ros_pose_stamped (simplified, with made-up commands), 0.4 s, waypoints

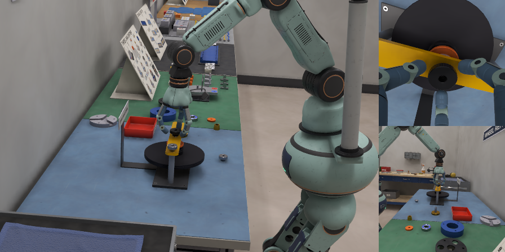R 474 189 1002, 1 0 -100, 23 97 0, 47, tips 0 -31 146, 28 16 146, -27 15 146. Base. Camera 353 1841 1648, 4 -93 -36, -100 -7 6
pose: {position: {x: 0.4740, y: 0.1889, z: 1.0024}, orientation: {x: 0.114, y: 0.993, z: 0.001, w: 0.004}}
gripper: {position: 0.0471}
thumb: {thumb_x: 0.0000, thumb_y: -0.0311, thumb_z: 0.1460}
index: {index_x: 0.0275, index_y: 0.0163, index_z: 0.1463}
middle: {middle_x: -0.0275, middle_y: 0.0155, middle_z: 0.1464}
base: {forward: 0.0000, left: 0.0000, turn_left: 0.000}

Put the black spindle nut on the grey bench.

pose: {position: {x: 0.4742, y: 0.1889, z: 1.0023}, orientation: {x: 0.531, y: 0.847, z: 0.002, w: 0.001}}
gripper: {position: 0.0391}
thumb: {thumb_x: 0.0000, thumb_y: -0.0274, thumb_z: 0.1460}
index: {index_x: 0.0237, index_y: 0.0143, index_z: 0.1463}
middle: {middle_x: -0.0235, middle_y: 0.0135, middle_z: 0.1464}
